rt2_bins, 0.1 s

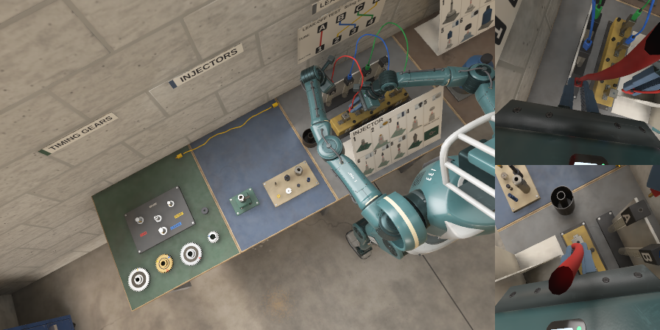R 527 18 187, 15 46 -88, 97 -24 4, 14. L 661 55 234, 8 -53 -85, -100 -9 -3, 14. Base. Camera 85 547 1535, 31 -1 -95, -46 -88 -14

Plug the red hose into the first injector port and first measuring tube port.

0 129 131 124 128 128 128 255 128 125 124 128 128 128 255 128 128 128
